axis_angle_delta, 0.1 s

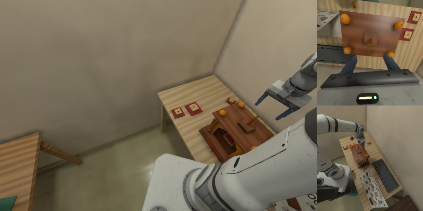R 407 -207 379, 0 -1 -100, 65 76 0, 80. Base. Camera -6 169 819, 57 15 -81, 26 -97 0

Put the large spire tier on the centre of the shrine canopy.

position: 3.9 4.8 0.7; rotation: 0.23 0.06 -0.97 2.1
base: 0.0 0.0 0.0
